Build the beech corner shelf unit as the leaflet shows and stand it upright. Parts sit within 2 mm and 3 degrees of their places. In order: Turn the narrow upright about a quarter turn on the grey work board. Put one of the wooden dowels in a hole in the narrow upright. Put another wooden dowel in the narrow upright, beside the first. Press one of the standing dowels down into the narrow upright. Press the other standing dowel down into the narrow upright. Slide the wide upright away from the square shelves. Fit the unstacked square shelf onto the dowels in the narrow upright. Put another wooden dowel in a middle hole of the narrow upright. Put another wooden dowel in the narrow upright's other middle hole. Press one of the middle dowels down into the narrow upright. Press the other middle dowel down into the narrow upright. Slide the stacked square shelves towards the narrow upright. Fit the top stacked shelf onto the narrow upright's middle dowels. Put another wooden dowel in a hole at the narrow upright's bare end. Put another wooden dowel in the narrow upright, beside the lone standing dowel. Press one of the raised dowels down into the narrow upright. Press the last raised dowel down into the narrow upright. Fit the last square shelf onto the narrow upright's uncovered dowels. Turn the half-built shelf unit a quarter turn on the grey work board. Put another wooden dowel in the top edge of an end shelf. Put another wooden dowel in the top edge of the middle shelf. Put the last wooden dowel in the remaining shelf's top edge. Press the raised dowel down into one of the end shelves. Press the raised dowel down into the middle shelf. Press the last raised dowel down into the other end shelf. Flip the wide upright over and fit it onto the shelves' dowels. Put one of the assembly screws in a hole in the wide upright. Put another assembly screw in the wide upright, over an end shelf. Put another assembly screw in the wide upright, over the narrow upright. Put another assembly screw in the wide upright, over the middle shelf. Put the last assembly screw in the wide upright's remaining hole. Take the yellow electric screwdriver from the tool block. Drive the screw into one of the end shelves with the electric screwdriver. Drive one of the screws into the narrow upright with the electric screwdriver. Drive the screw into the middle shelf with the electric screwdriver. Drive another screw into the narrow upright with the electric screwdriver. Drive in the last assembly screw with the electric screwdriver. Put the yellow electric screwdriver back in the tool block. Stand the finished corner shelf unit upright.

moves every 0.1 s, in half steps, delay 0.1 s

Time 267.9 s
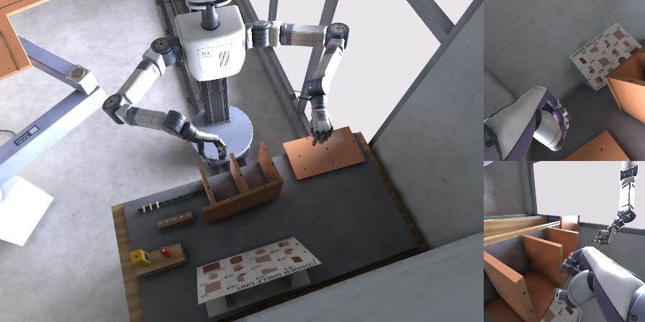C564 R474788389532566432579521557042t515516625i520579627m504568622r488571621l473574609e374779441 L574791410497591460483539590000t521456580i517452625m506456574r490460566l478461560e603766528

Rt500473498i495526497m502476458r502468456l507464469
Rt500479497i496517496m502488464r501480456l504472458
Rm501498480r500496470l502487465
Rr500500489l500499479
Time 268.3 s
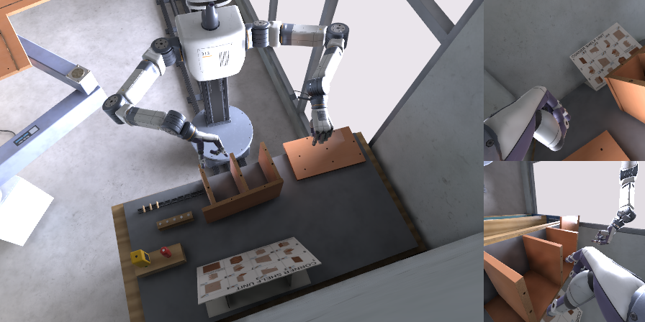C564 R474788389532566432579521557069t515489623i515602625m506544577r489540572l478539569e374779441 L574791410498591460483539590000t521456580i517452625m506456574r490460566l478461560e603766528

Rr501500498
R499502499500502497500t500505501i500494500r501500497l501500495 L500502500500502500500
R490506496503516486500t501515501i500488500 L503504503494510500500
R478510491507532473500t501516500i500488500 L506508503489520500500
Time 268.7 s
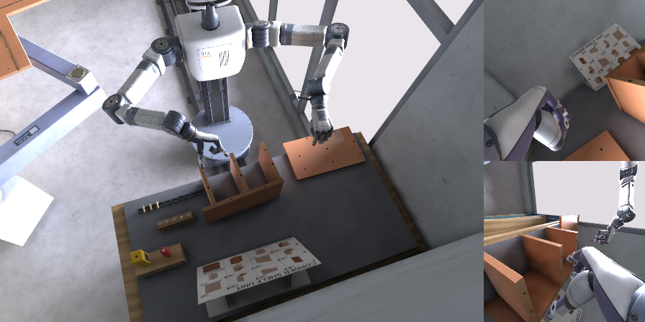C564 R473789389531565431583517554061t515493624i515596625m506544575r490540568l479539560e373780442 L574791410496591459486541590000t521456580i517452625m506456574r490460566l478461560e604767529

R463516488509550458500t500513496i500488491 L508514506484532501500
R456520484511564448500t500510490i501487482r500500499 L511516506482540501500
R454524484512568444500t500511484i501489484e438554551 L514514506482536501500
R456522484512568441500t501510486i501491490e464582543 L511510503484528501500
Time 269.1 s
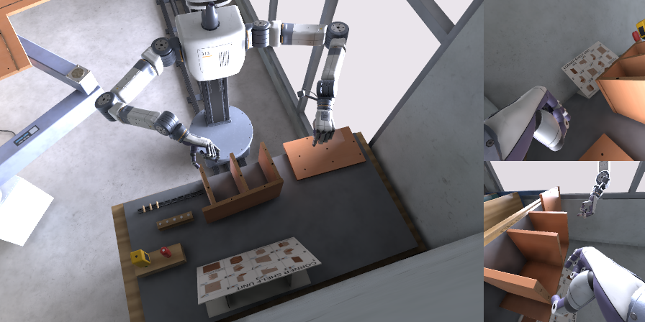C564 R464792385523562425597483515035t516511615i516578610m506544575r490540566l479539559e360788451 L575794411485586450507551586000t521456580i517452625m506456574r490460566l478461560e605771535

R456522481512568441500t501512491i501490498e485598537 L506506500490516501500
R456520478512568444500t501511497i501488500
R455520479511568442500t501512499i501489500 L500502500
R455520479511572439500i501495500
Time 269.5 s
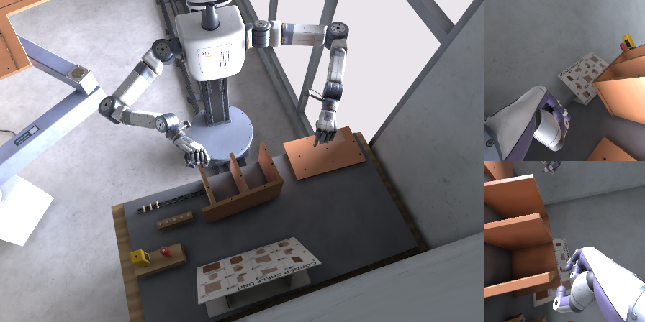C564 R455797381512563423578446468015t517524607i517566608m506544575r490540566l479539559e359807457 L576794411481583448513555583000t521456580i517452625m506456574r490460566l478461560e606772536

R452520477514574439500t500506500i500497500
R452520477514574439500t500504500i500499500
R451522475512574441500t499495499i500497499m500500499
R449522477512574441500t500496500i500499500m500500499
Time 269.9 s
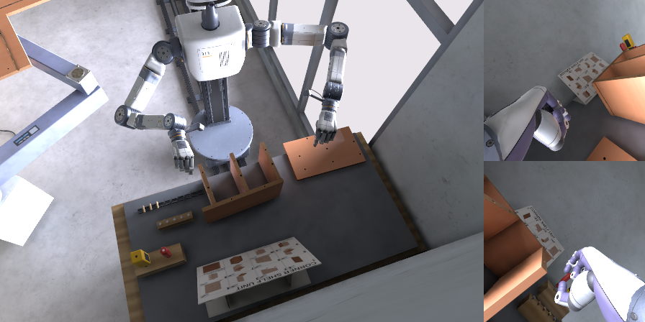C564 R444801377501567426524428435008t517530606i518563608m506544574r490540566l479539559e372827460 L576795411481583448513555583000t521456580i517452625m506456574r490460566l478461560e606772536

R447524477508574439500t500499499i500498499e592560497
R444528474502574439500t501505499i501496498m500500499r500500498l500500499e589548497
R441530474500574442500t501502500i500501500m500500501r499500500l500500501e589538497
R440530472497576442500t500501500i500499500m500500501r499500500l500500501e592526492
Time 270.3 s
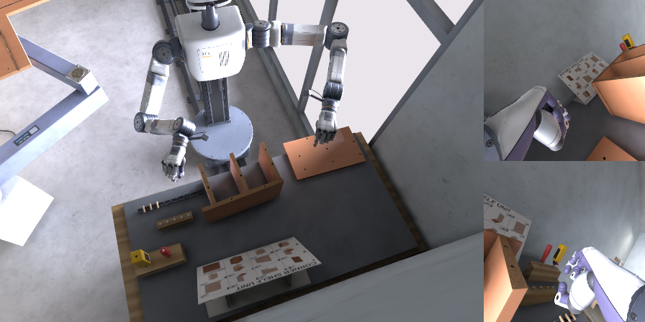C564 R432806372495571429459434437007t517530606i518561607m506543573r490540565l479539559e390838460 L576794411481583448513555583000t521456580i517452625m506456574r490460566l478461560e605772536

R440530472497576442500t500501501i499502501r500500501l500500501e591512484
R440530472497576442500e587498477
R440528472497574442500e583484470 L500500500
R440530472497576442500i500501500e571470464
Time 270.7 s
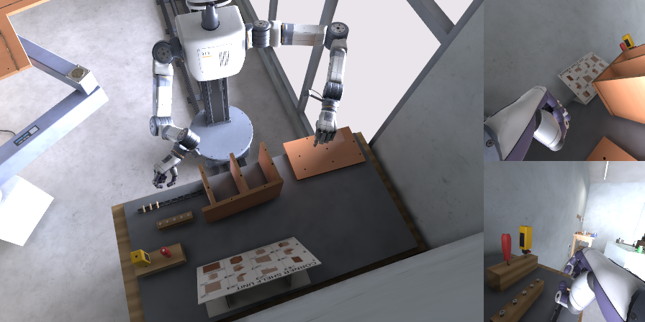C564 R419812366488572432411462475007t517531607i518562608m506543574r490540566l479539560e407839457 L576795411481583448513555583000t521456580i517452625m506456574r490460566l478461560e605772536

R444536474498572443500e557460461
R445546475497568445500e550460465
R461576482498550460500e533488491
R482606490499526482500e514520517
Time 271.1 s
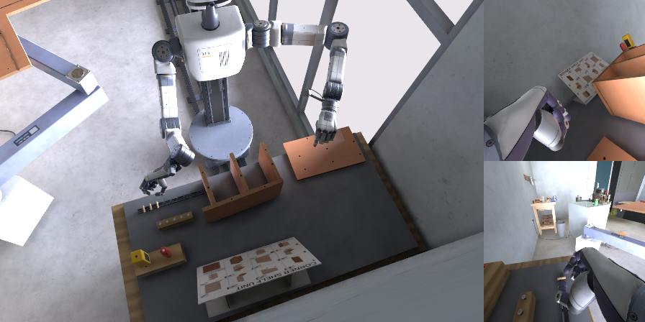C564 R408823361485576437402497520007t517531607i518563608m506543574r490540566l479539560e417833452 L576794411481583448513555583000t521456580i517452625m506456574r490460566l478461560e606772536

R494608497500508494500
R499586501
R500548500
R500520500500500500500
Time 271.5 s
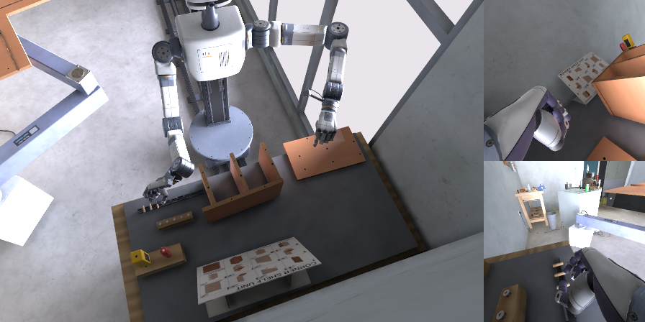C564 R407841361485577438403500524007t517531607i518563608m506543574r490540566l479539560e417839457 L576794411481583448513555583000t521456580i517452625m506456574r490460566l478461560e606773536

hold
hold
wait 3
R501498499
hold
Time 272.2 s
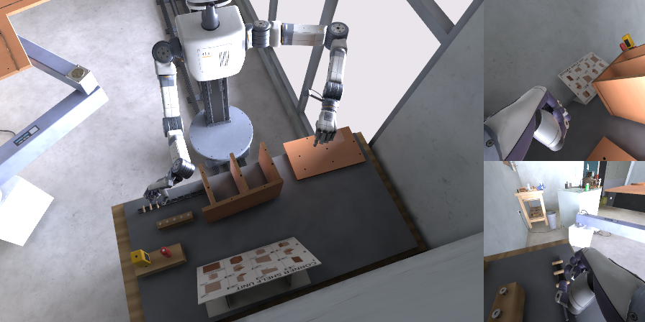C564 R407841360485577438403500524007t517531607i518563608m506543574r490540566l479539560e417838457 L576794411481583448513555583000t521456580i517452625m506456574r490460566l478461560e606773536

hold
hold
R501512501
R501522501
R501526501
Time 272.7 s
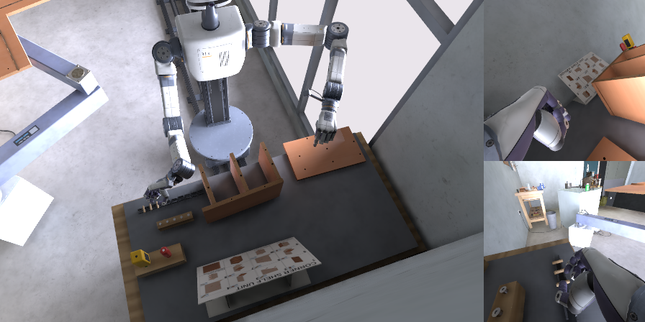C564 R407843361485577438403500524007t517531607i518563608m506543574r490540566l479539560e417839458 L576794411481583448513555583000t521456580i517452625m506456574r490460566l478461560e606773536

R500518500
hold
hold
hold
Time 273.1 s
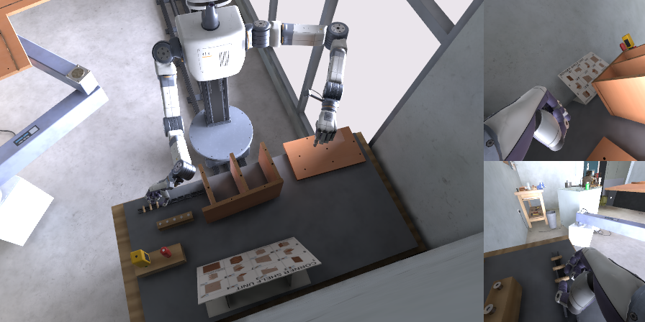C564 R407845361484577438403500524007t517531607i518563608m506543574r490540566l479539560e417840458 L576794411481583448513555583000t521456580i517452625m506456574r490460566l478461560e606773536

Rt500505500i500495500
hold
hold
Ri501495500
Ri501495500
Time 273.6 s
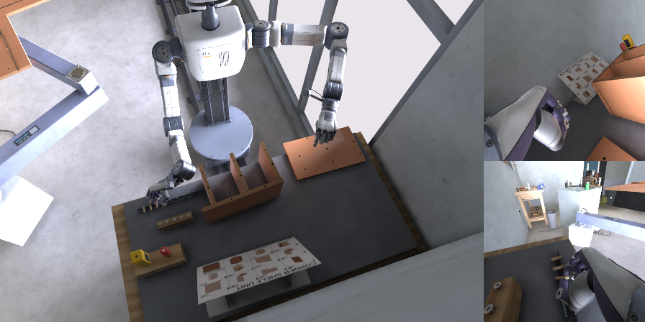C564 R407845361485577438403500524000t517536607i518558608m506543574r490540566l479539560e417840458 L576794411481583448513555583000t521456580i517452625m506456574r490460566l478461560e606773536

Rt500498500i501495500
Ri500499500
Rt500500499i500499499m500500499r500500499l500500499
R501496499m500500497r500500497l500500497
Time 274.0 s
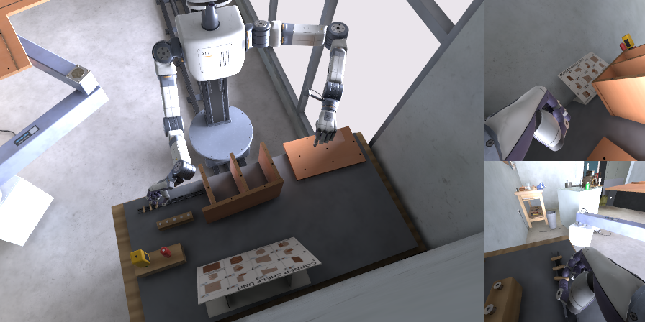C564 R407845361485577438403500524000t517535606i519555608m506543574r490540566l479539560e417840458 L576794411481583448513555583000t521456580i517452625m506456574r490460566l478461560e606773536

R501488499t500503499i500498499
R500478500m500500497r500500497
R500470500m500500497r500501498l501501498
R500456500i500498499r500501498
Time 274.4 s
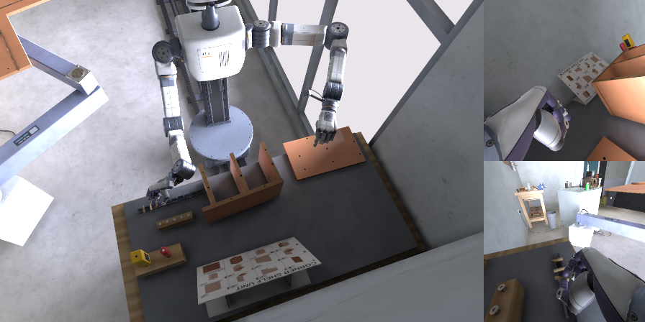C564 R407841360485577438403500524000t517536606i519554608m506544570r490540563l479539557e417839457 L576794411481583448513555583000t521456580i517452625m506456574r490460566l478461560e606773536

R500442500m500500498r500501498
R500418500e498468472
R500388500e498452460
R500368500e502440453
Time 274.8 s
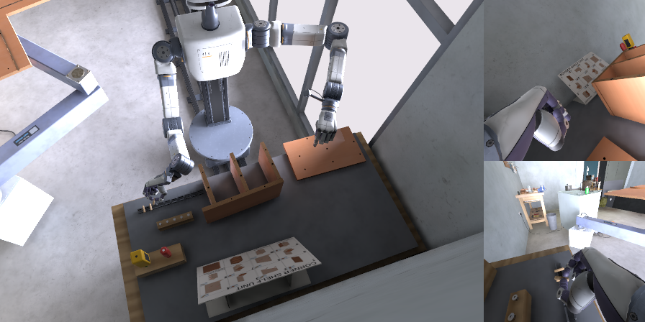C564 R407824360485577438403500524000t517536606i519554608m507544569r490541561l479540555e418832451 L576794411481583448513555583000t521456580i517452625m506456574r490460566l478461560e606772536

R500366500e506432452
R507370502500496503500e506430455
R518370505501488510500e505432462
R547402511502472523500e503464480
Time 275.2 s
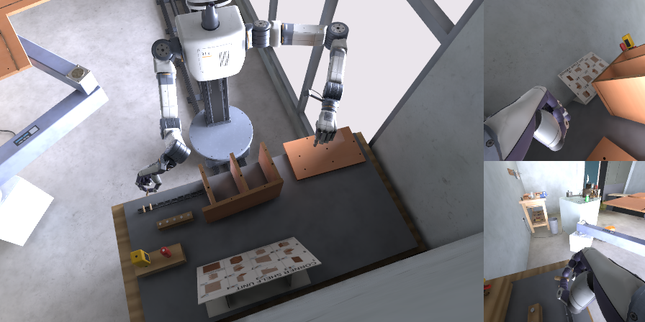C564 R409797361485576437402497520000t517536606i519554608m507544568r490541561l479540555e419818442 L576794411481583448513555583000t521456580i517452625m506456574r490460566l478461560e606772536

R585448518504448541500e497512506
R611486523506432555500e487546524
R621500525505426559500e478548527
R620502526505424559500e473540524
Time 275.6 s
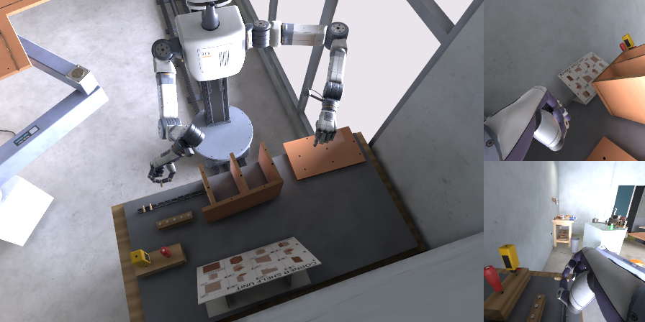C564 R430789366486573433410463478000t517536606i519554608m507544568r490541561l479540555e417823445 L576795411481583448513555583000t521456580i517452625m506456574r490460566l478461560e605773536

R621502527505424559500e471528517
R620502526505424559500e470516509
R623502526506422561500e472504502
R621502525506424561500e475492497
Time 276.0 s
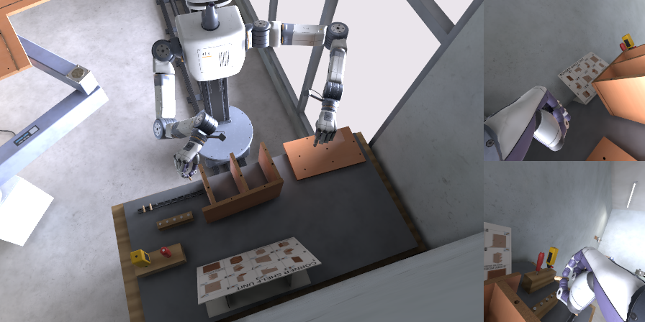C564 R455789371492571430457434438000t517536606i519554608m507544568r490541561l479540555e411826447 L576794411481583448513555583000t521456580i517452625m506456574r490460566l478461560e605773536

R625500526503426561500e482480490
R625500526500428561500e492470483
R630498528499430562500e502462476
R633500528498432564500e512452472
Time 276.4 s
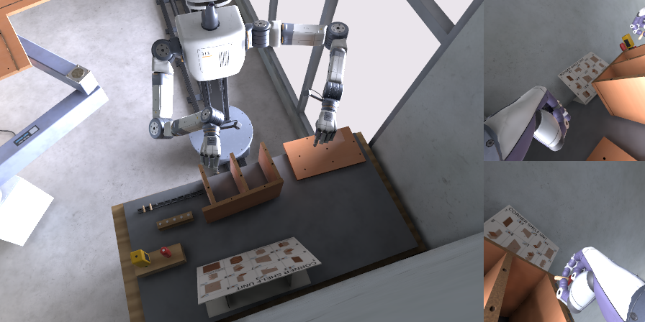C564 R481789377497569427524430433000t517536606i519554608m507544568r490541561l479540555e410821443 L576795411481583448513555583000t521456580i517452625m506456574r490460566l478461560e606773536

R633500528496434565500e522442471
R633498528496434565500e532430469
R633498528495434564500
R631498529495434564500
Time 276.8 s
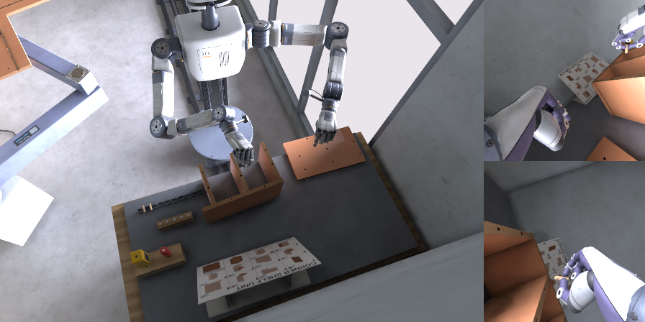C564 R508789384499565424579454460000t517536606i519554608m507544568r490541561l479540555e417807437 L576794411481583448513555583000t521456580i517452625m506456574r490460566l478461560e606772536

R630500528496434562500
R609510523498444552500
R572534514499464534500
R534540506501482516500
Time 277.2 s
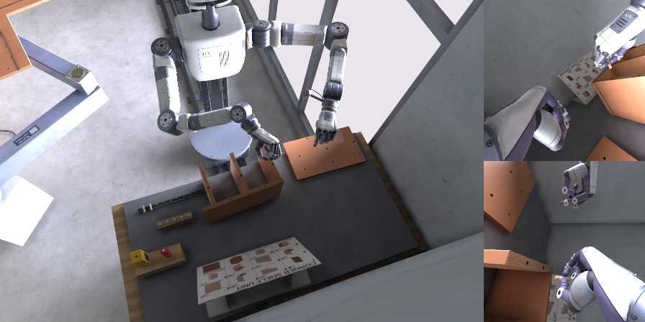C564 R530792389504563422599487495000t517536606i519554608m507544568r490541561l479540555e429794435 L576795411481583448513555583000t521456580i517452625m506456574r490460566l478461560e605772536

R511522500501492504500
R501504499
hold
hold
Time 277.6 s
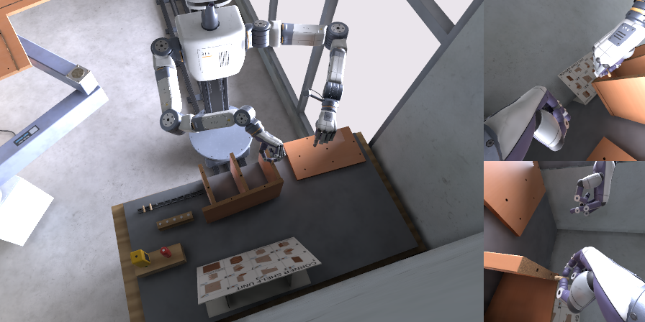C564 R532795389506563422599489498000t517536606i519554608m507544568r490541561l479540555e429795436 L576794411481583448513555583000t521456580i517452625m506456574r490460566l478461560e606772536

R503504503
R501508504
R501508504500500497500
R500506500
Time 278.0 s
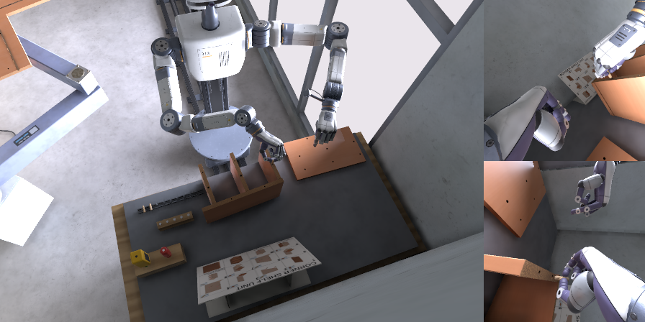C564 R532796390506563423599488498000t517536606i519554608m507544568r490541561l479540555e429796436 L576794411481583448513555583000t521456580i517452625m506456574r490460566l478461560e606772536

R500506500
R500508500
R500508500
R500508500
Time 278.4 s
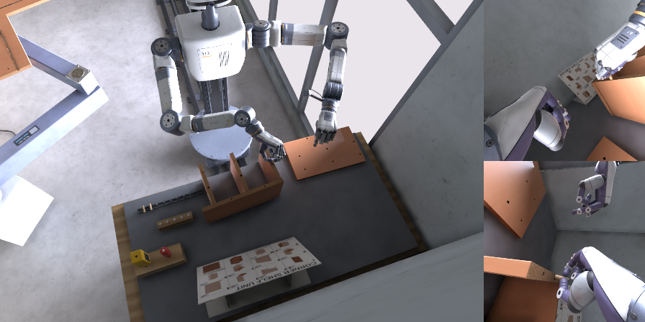C564 R532798390506563423599488498000t517536606i519554608m507544568r490541561l479540555e429797436 L576794411481583448513555583000t521456580i517452625m506456574r490460566l478461560e606772536

R500506500
hold
hold
hold
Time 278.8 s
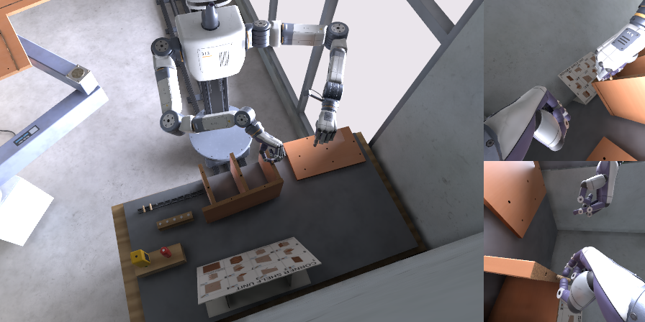C564 R532798390506563423599488498000t517536606i519554608m507544568r490541561l479540555e429797436 L576794411481583448513555583000t521456580i517452625m506456574r490460566l478461560e606772536

hold
R500496500
R500490500
R500486500
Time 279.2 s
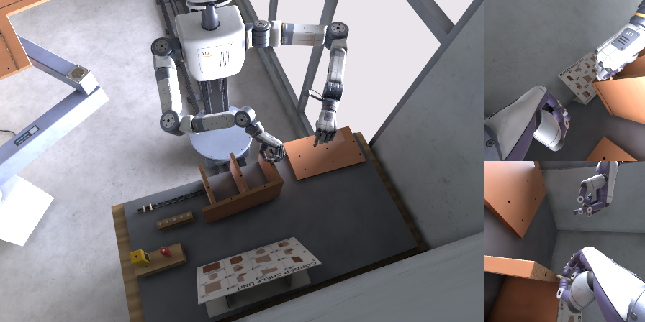C564 R532798390506563423599488498000t517536606i519554608m507544568r490541561l479540555e429797436 L576794411481583448513555583000t521456580i517452625m506456574r490460566l478461560e606772536

R500486500
hold
R500496500
hold
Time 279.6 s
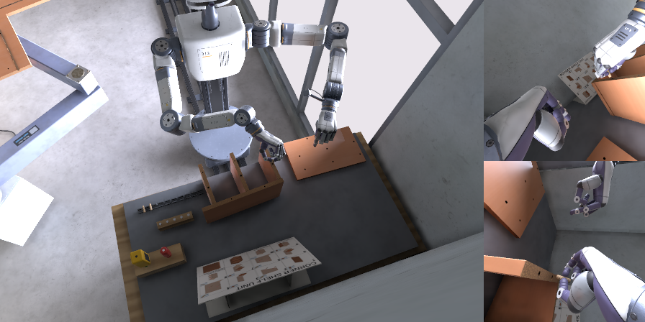C564 R532796390506563423599488498000t517536606i519554608m507544568r490541561l479540555e429796436 L576794411481583448513555583000t521456580i517452625m506456574r490460566l478461560e606772536

hold
hold
hold
R501502499493502510500
R501504499484502518500
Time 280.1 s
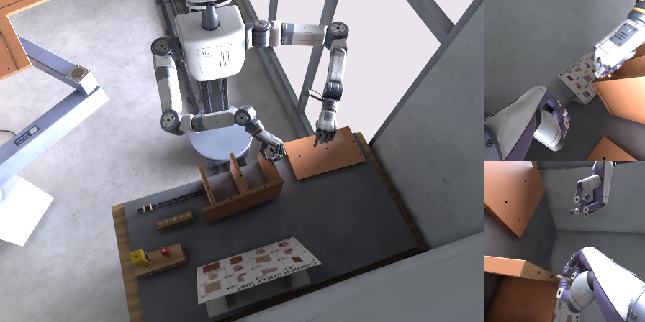C564 R532796390506563422599488498000t517536606i519554608m507544568r490541561l479540555e430795436 L576794411481583448513555583000t521456580i517452625m506456574r490460566l478461560e606772536

R503506500481502521500
R501506501483500520500
R500504500488500514500
hold
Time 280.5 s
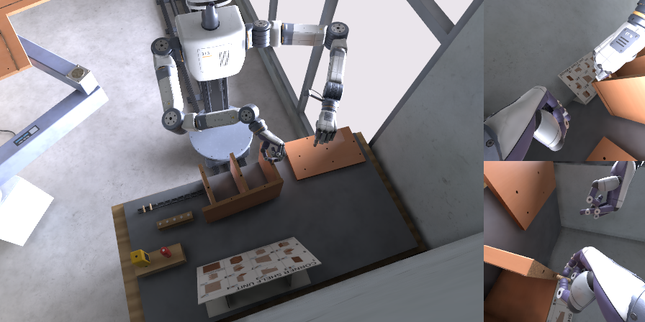C564 R532797389497552415600502498000t517536606i519554608m507544568r490541561l479540555e432793436 L576795411481583448513555583000t521456580i517452625m506456574r490460566l478461560e606772536

hold
hold
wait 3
R499502501
hold
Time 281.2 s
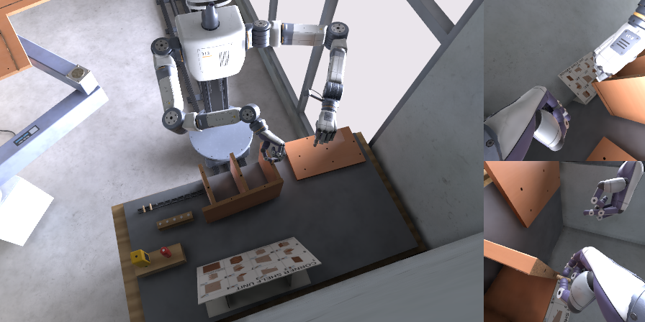C564 R532797389496552415600503498000t517536606i519554608m507544568r490541561l479540555e432793436 L576794411481583448513555583000t521456580i517452625m506456574r490460566l478461560e606772536

hold
hold
R501502499507500502500
R501504499513500502500
R501506499510500502500
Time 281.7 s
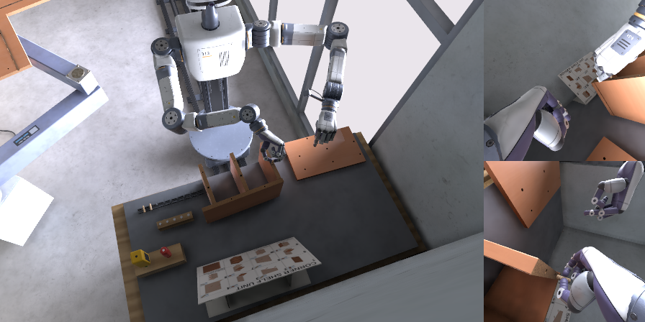C564 R532797389496554416600504498000t517536606i519554608m507544568r490541561l479540555e432792436 L576794411481583448513555583000t521456580i517452625m506456574r490460566l478461560e606772536

R500508500
R500510500
R500508500
R500506500
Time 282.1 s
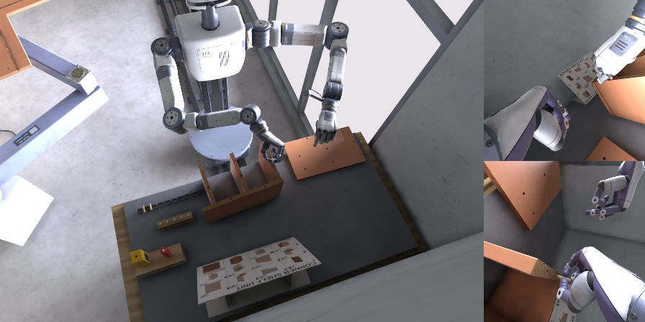C564 R532799389496557418600504498000t517536606i519554608m507544568r490541561l479540555e433793436 L576794411481583448513555583000t521456580i517452625m506456574r490460566l478461560e606772536

hold
hold
hold
hold
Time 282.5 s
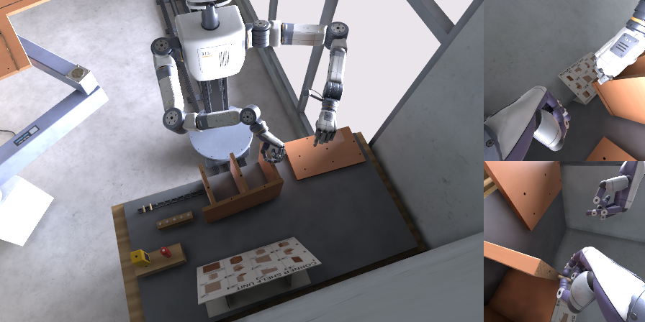C564 R532799389496557418600504498000t517536606i519554608m507544568r490541561l479540555e432793436 L576794411481583448513555583000t521456580i517452625m506456574r490460566l478461560e606772536

hold
hold
hold
hold
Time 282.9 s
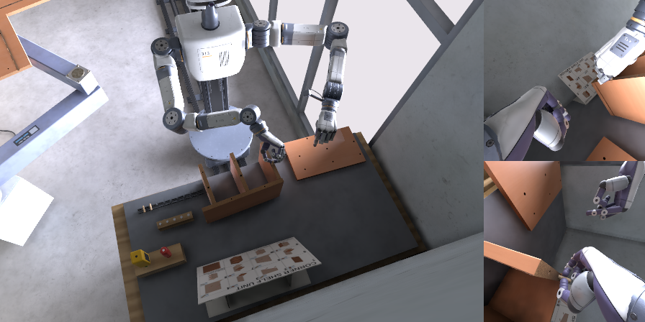C564 R532799389496557418600504498000t517536606i519554608m507544568r490541561l479540555e432793436 L576794411481583448513555583000t521456580i517452625m506456574r490460566l478461560e606772536

hold
hold
hold
hold
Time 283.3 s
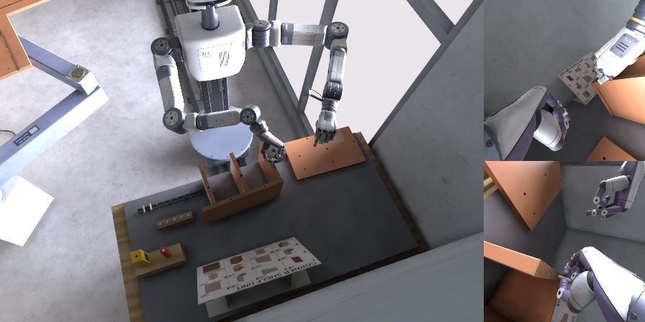C564 R532799389496557418600504498000t517536606i519554608m507544568r490541561l479540555e432793436 L576794411481583448513555583000t521456580i517452625m506456574r490460566l478461560e606772536

hold
hold
hold
hold
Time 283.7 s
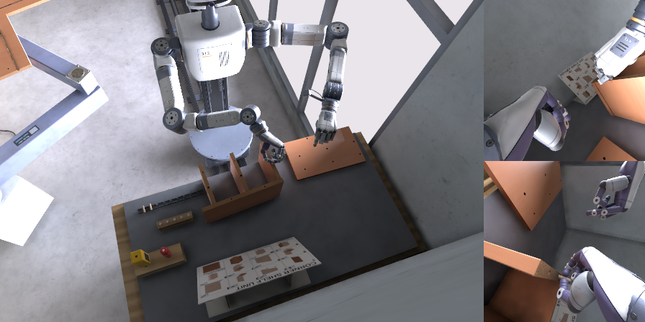C564 R532799389496557418600504498000t517536606i519554608m507544568r490541561l479540555e432793436 L576794411481583448513555583000t521456580i517452625m506456574r490460566l478461560e606772536

hold
hold
Ri500497499
Rt500501500i500499500
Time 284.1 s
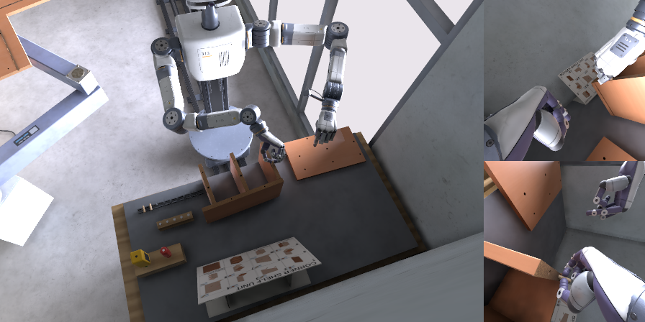C564 R532799389496557418600504498000t517536606i519554608m507544568r490541561l479540555e432793436 L576794411481583448513555583000t521456580i517452625m506456574r490460566l478461560e606772536

Rt500499500i500501500
Rt500497500i500503500
Rt500495500i499505500
Rt500493502i499508500m500500502r500500502l500500501
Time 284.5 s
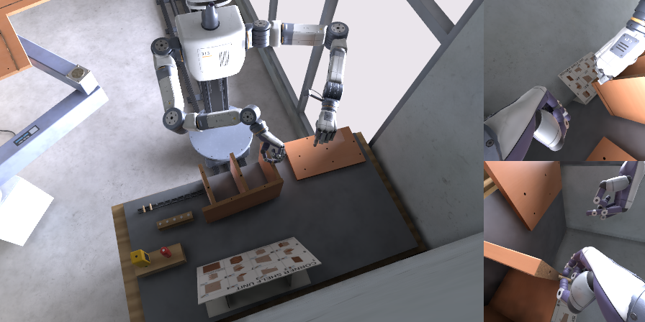C564 R532800389496557418600504498000t517534606i519556608m507544568r490541561l479540555e432793436 L576794411481583448513555583000t521456580i517452625m506456574r490460566l478461560e606772536

Rt500498500l500500502
Rm500500502r500499503l500499503
Rm500500502r500499503
R501494504m500500504r500500502l500500502
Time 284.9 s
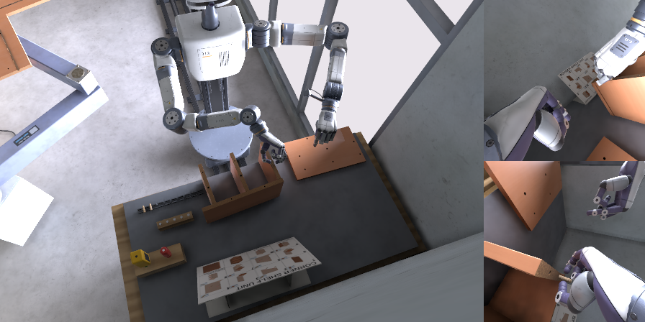C564 R532800389496557418600504498007t517531606i518563608m507544570r490540564l479539558e432793436 L576794411481583448513555583000t521456580i517452625m506456574r490460566l478461560e606772536

R501484510r500500502l500500501
R502464523l500500501
R502442534e510460496
R491436528500506494500
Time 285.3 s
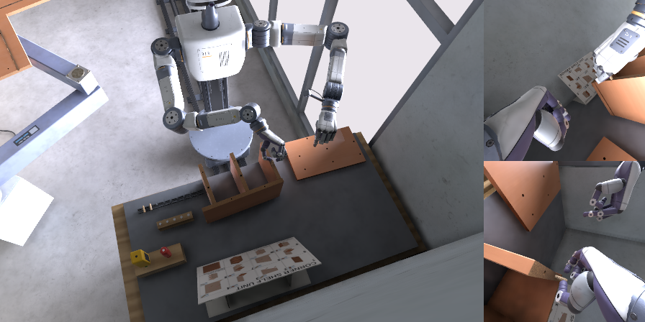C564 R532795392496557418600504498007t517531606i518563608m507543574r490540566l479539559e433789436 L576795411481583448513555583000t521456580i517452625m506456574r490460566l478461560e606772536

R472446508502514484500
R438468485503528466500 L483500494
R401488470504544446500 L459500484
R376498464504554435500 L441500476
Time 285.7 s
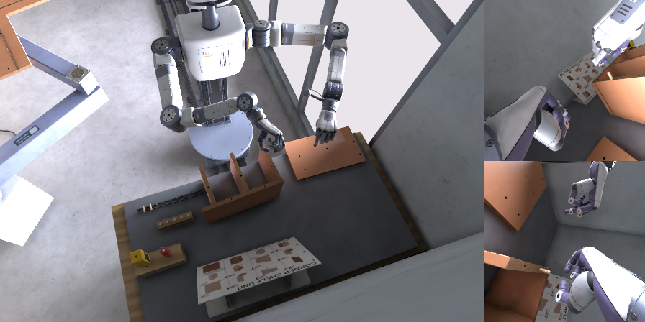C564 R524785393494559420598488484007t517531606i518563608m507543574r490540566l479539559e425792434 L574795410481583448513555583000t521456580i517452625m506456574r490460566l478461560e605772534

R369500463503558431500 L435498474
R373498464503558431500 L438500476e491486462
R375500465503558431500 L441500476
R372500465503560431500 L440500478
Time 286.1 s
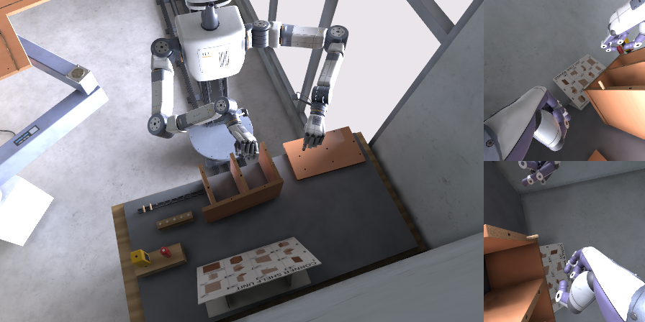C564 R497785386494565424566446448007t517531606i518563608m507543574r490540566l479539559e410808437 L561795405481583448513555583000t521456580i517452625m506456574r490460566l478461560e603770526

R370502464504560432500e460554525 L438500476
R370500464502560434500e470544524 L438500476
R370500464500562434500e483540522 L438500476
R372502465498568435500e495534518 L455500482
